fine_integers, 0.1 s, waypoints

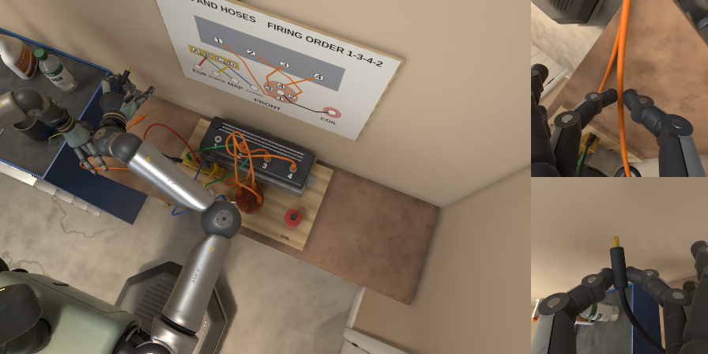R 692 201 350, 84 43 -32, 9 -70 -70, 7, tips 0 -13 143, 23 78 145, 0 12 145, -23 78 145. L 526 307 90, -7 -37 -93, 79 55 -28, 3, tips 0 12 146, 23 -78 145, 0 -9 148, -23 -87 141. Base. Camera 308 -400 1309, 27 11 -96, 38 -93 0
69177,20113,35050,-20670,3783,-11915,663,0,-1276,14265,2303,7801,14530,0,1157,14548,-2303,7780,14470,52563,30743,8988,13385,26726,-5578,261,0,1170,14644,2303,-7752,14498,0,-861,14801,-2303,-8703,14127,0,0,0

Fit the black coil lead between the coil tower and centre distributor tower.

71001,19550,36770,-20698,4059,-12118,0,0,2227,11961,2303,7826,14509,0,-4143,9248,-2303,7746,14485,52501,30787,9027,13387,26727,-5577,0,0,-382,13966,2303,-7761,14489,0,1320,13728,-2303,-8691,14135,-4,3,-2
